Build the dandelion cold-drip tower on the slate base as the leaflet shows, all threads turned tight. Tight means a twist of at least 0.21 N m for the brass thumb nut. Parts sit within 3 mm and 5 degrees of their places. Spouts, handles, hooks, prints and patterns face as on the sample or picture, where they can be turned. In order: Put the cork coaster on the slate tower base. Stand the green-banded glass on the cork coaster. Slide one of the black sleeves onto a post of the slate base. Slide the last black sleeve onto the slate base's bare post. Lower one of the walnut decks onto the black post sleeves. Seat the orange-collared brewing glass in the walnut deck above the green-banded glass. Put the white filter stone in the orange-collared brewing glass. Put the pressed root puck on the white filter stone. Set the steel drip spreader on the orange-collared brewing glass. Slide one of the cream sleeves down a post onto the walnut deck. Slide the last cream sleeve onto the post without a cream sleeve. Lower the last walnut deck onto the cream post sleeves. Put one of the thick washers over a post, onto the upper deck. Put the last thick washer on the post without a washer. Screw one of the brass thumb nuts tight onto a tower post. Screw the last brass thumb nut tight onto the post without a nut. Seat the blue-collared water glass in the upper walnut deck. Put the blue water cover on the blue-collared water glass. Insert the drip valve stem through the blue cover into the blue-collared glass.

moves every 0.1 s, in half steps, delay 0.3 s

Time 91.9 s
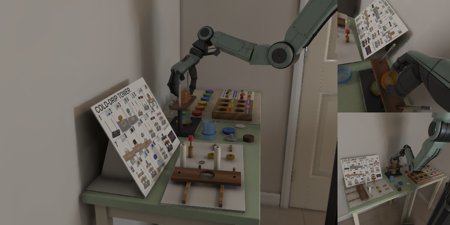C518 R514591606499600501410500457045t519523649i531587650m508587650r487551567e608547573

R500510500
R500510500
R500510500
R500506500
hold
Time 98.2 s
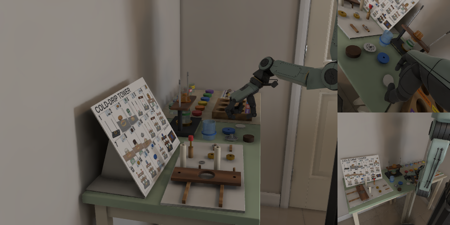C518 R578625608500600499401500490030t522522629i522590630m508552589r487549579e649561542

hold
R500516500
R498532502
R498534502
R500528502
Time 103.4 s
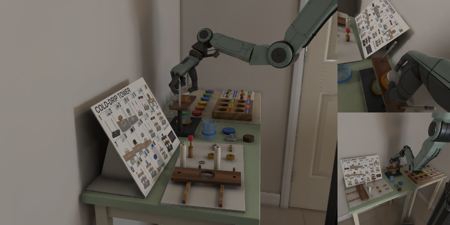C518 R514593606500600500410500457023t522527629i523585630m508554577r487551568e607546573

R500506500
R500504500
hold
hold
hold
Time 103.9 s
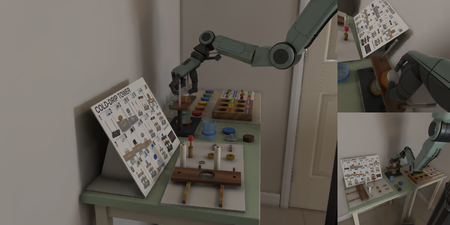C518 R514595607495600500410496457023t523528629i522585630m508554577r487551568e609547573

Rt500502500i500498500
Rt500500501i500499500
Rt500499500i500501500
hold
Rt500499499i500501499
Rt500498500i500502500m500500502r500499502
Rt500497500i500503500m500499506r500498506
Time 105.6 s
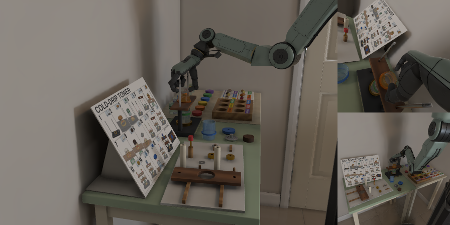C518 R514591607495600500410496457029t522523629i522589630m508552589r487548579e609547573

Rt500500501i500501502m500500501
Rt501495510i500509512m499501514
Rt502482518i502522519m498514538
Rt502472518i504530515m499549555
Rt499472509i507524506m501563545
Rt496482501i507511500m502552520
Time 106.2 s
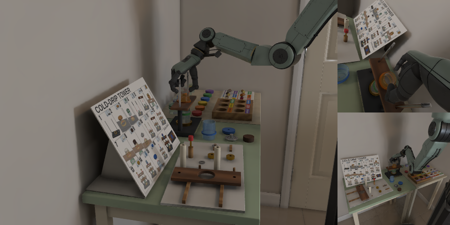C518 R514591607495600500410496457035t522520635i522596639m508552598r487548580e609547573

Ri505504499m502531502
Rt498497499m501514499
hold
hold
R522480501500498500500t499503501i500493501m500495500
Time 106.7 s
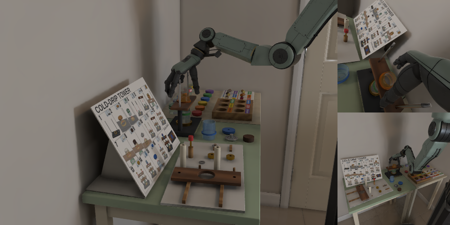C518 R514591607495600500410496457115t520488648i531625649m508621650r487548580e609547573

R548464502500494498500t499507501i500489501m500491500
R576474501500492498500t500510501i500488501m500489500
R596492498500490498500t500511500i500489500m500489500
R606508491500488498500i500490500m500489500
R603518481500486496500t500505499i500489500m500489500
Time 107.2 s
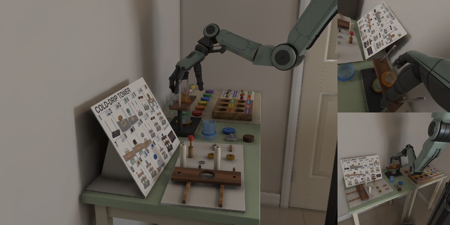C518 R521586608495600500411496454107t519491648i531616650m508618650r487548580e612548573

R599528472500488496500t500504499i500490500m500489500
R592532462500488496500t500507500i500489500m500489500
R588538452500488496500t500509500i500495500m500495500
R582540444500488496500t500510500i500496500m500495500
R573544435500488496500t500510500i500498500m500497500
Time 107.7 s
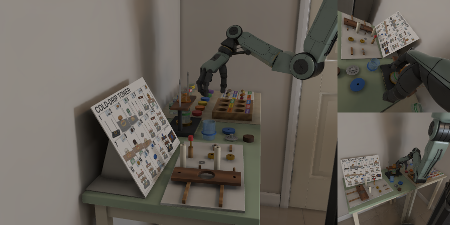C518 R548590603496600500417497445078t519503649i531600650m508601650r487548580e628556565

R565546429500488496500t500501500i500497500
R555550426498488496500t501510499i499493499m500493499r500500498
R549552424498488498500t500501500i500499500m500499500r500500501
R541558424500488498500t500501500r500500501
R533560430500490498500t499499500i500504500r500500501
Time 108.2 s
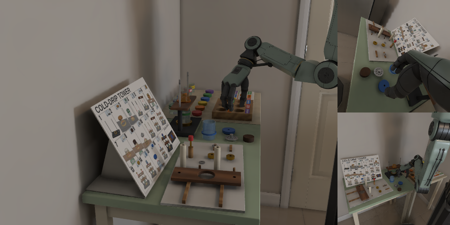C518 R569602586498600501423499436060t519515649i531593650m508594650r487548579e644561548

R522554451500492498500t500501500i500502500
R513544471m500501500
R505526488500498500500
hold
hold
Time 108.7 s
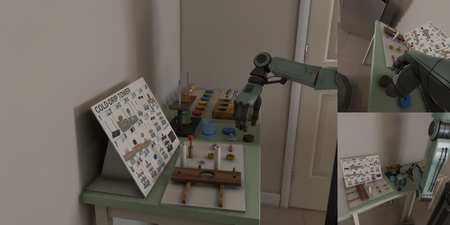C518 R577616569500600501429500429056t519518649i530593650m508593650r487548580e657561534

hold
hold
R498514500
R498528502498500500500
R500532502
R500528500
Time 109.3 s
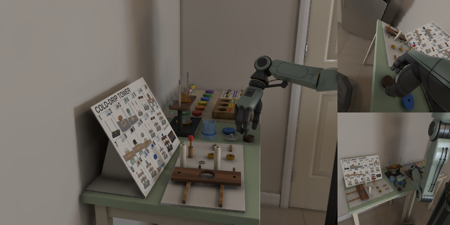C518 R578620568500600501430500429056t520519649i531594650m508594650r487548580e658561533

R500516498
hold
hold
hold
Rt500502500i500498500m500498500
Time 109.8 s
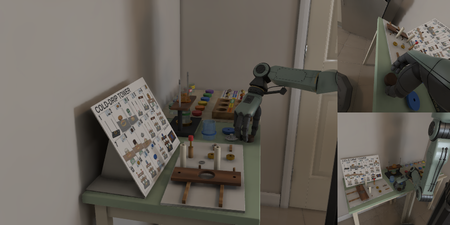C518 R578626568500600500430500429056t520519649i531594650m508594650r487548580e657561534

Rt500505500i500495500m500495500
Rt500505500
Rt500505500i500495500m500495500
Rt500504500i500495500m500495500
Rt500504500i500495500m500495500
Rt500504500i500495500m500495500
Rt500501500i500495500m500495500
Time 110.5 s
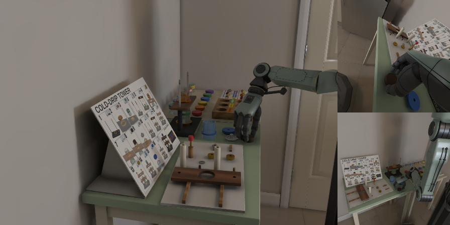C518 R578626568500600500430500429046t520524649i531589650m508589650r487548580e657561534

Rt500502500i500499500m500499500
Rt500507498i500499499m500498499r500500498
Rt501512497i500498499m500497498r500500496
Ri499496499
Ri499494499m499494498r500500496
Rt500509499r500500497
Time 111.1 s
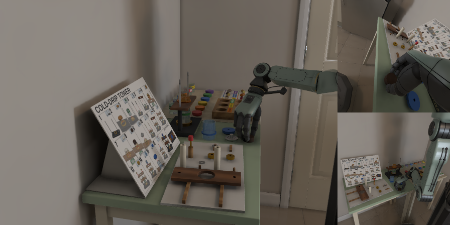C518 R578626568500600500430500429039t520526649i531584650m508584650r487548579e657561534

Rr500500497
Rm500495499r500501497
hold
R500496500i500496499r500501497
R498478502
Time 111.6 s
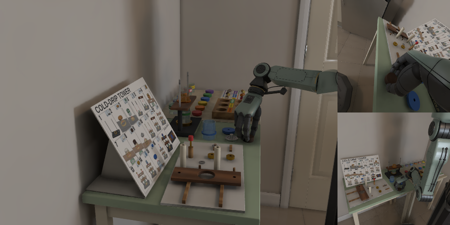C518 R578626568500600500430500429037t520527649i531583650m508583650r487548573e657561534

R494454504r500501497
R480432511
R467420519
R453418528r500502499
R443424535
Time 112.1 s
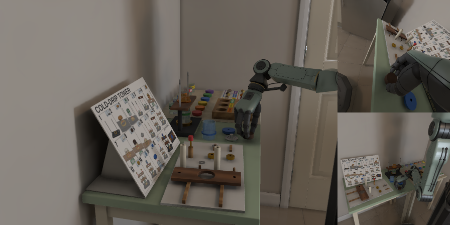C518 R577621568500600500430500429037t520528649i531583650m508584650r487550569e657561534

R436428539
R432434541
R430438543
R426442543
R424448545
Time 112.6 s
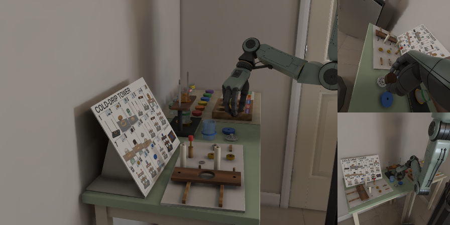C518 R564600576500600500430500428037t520528649i531583650m508584650r487552567e644561546

R424452547
R422456547
R418460548
R416468550
R416480550
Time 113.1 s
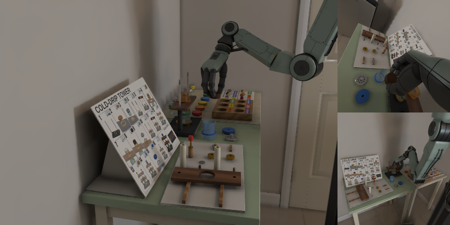C518 R544584589500600500430500428037t520528649i531583650m508584650r487552567e624555563

R420500550502500502500
R428522545
R453538528
R479542513
R496528502
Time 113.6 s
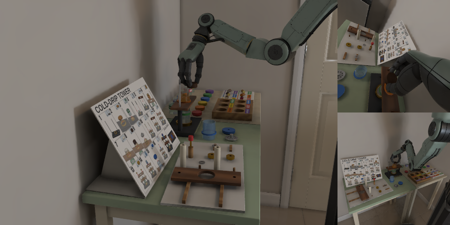C518 R521578602501600499430500428037t520528649i531583650m508584650r487552567e603543577

hold
Rt499510498i499495499m501495498
R500500500
hold
hold
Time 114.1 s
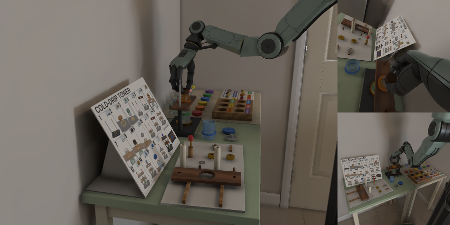C518 R514585606500600500430500428037t520528649i531583650m508584650r487552567e599539580

R502504500502500498500
R502508500504500498500
R500512500
R500516500
R500516500
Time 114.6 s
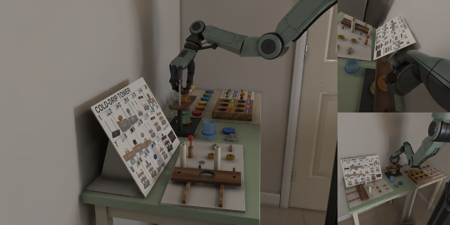C518 R514586606500600501430501428037t519528649i531583650m509584650r487552567e599539580

R500512500
R500506500
hold
hold
R502500498
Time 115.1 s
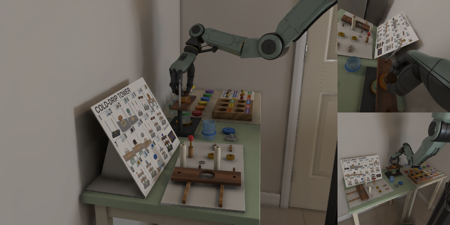C518 R514590607501600502430502428037t519528649i531583650m509584650r487552567e600539579

Rt501510498
R502500500498500498500
hold
R500500500500500500500
hold
hold
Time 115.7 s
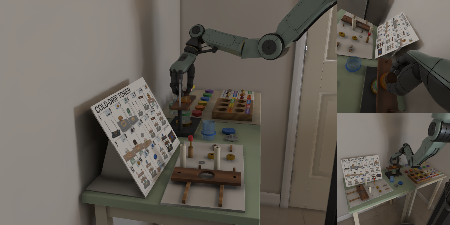C518 R515590606501600501430502428037t519528649i531583650m509584649r487552567e600539579

Rt501507499i499497500m500496499
Rt500502500i500499500m500499500
Rt500499500i500501500m500501500
hold
Ri500501500m500501500
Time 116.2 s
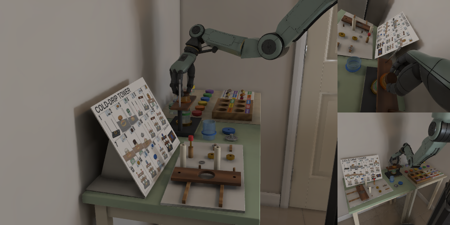C518 R515590606501600501430502428037t520527649i531584650m509584649r487552567e600539579

Rt500499500i500501500m500501500
Rt500497500i500503500m500504500
Rt500493500i500507500m500508500r500498503
Rt500494500m500509500r500497507
Rm500505500r500497508
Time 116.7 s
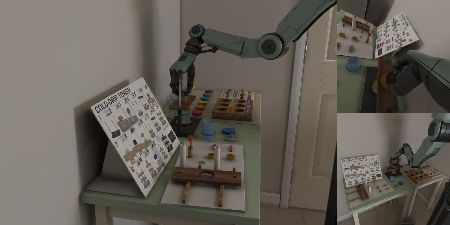C518 R515590606501600501430502428040t520526649i531585650m509585649r487552567e600539579

Rt500499500i500502500m500501500r500498507
Rr500499505
R500498500r500500504
R500486500
R500474500
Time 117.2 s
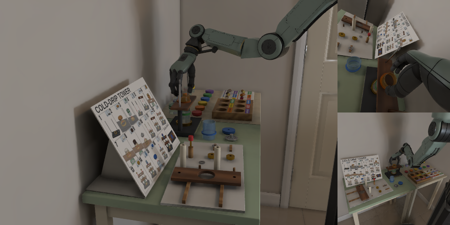C518 R514590606501600501430502428055t520519649i531592650m509594650r487548577e600539579

R500480500
hold
hold
hold
R526494503500496500500t500504500i500497500m499497500
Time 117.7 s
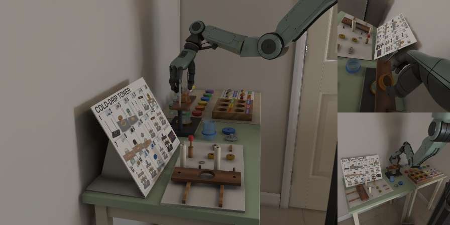C518 R515586606501600501430502428055t520519649i531593650m509593650r487549580e599539580

R556490504500492500500t500507500i500493500m499493500
R582500500500490500500t500510500i500490500m500491500
R594514496498488500500t500511500i500489500m500490500
R597526486498486500500t500504500i500495500m500496500
R591532474500486498500t500504500i500496500m500496500
R582538460500486498500t500502499i499499500m500499500
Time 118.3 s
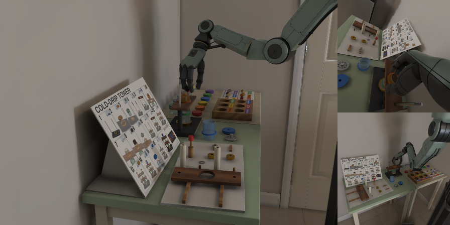C518 R528586607500600501435501424039t520527649i531584650m508585650r487549580e606543578

R576542449498486498500t501510498i499495499m500495499r500500498
R565546437498486498500t500502500i500499500m500498500r500499500
R553548430500486498500t500503500i500498500m500498500r500500499
R543552424500488498500t500508498i500495499m500496499r500501497
R533554423498488500500t499498500i500501500m500500501r500500501
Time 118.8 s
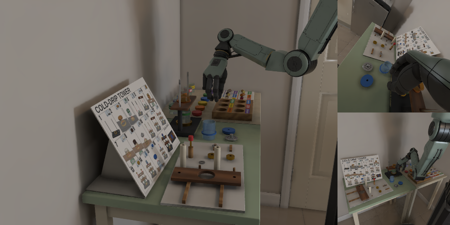C518 R551595597500600501445500416023t520536648i530577649m508579649r487549579e622554568

R523558425498488500500m500501501
R515560433498488500500
R510556454498492500500t500497501
R505544476500494500500
R502526490
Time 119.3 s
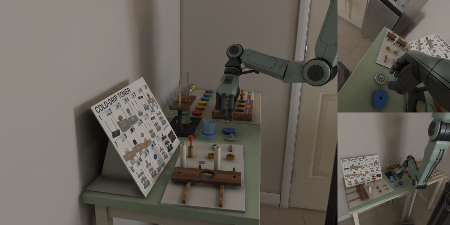C518 R560610576500600501456501410024t519535648i531578650m508578650r487548580e635559553

hold
hold
hold
R500514502
R500528502498500500500
R500532502
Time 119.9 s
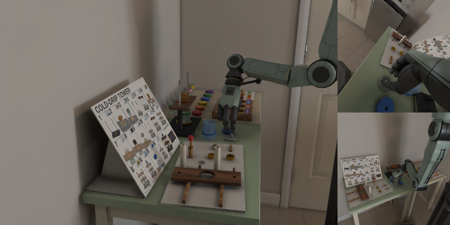C518 R561618571500600500459500409026t519533649i531578650m508578650r487548580e638560550

R500526500
R502516500
hold
hold
hold
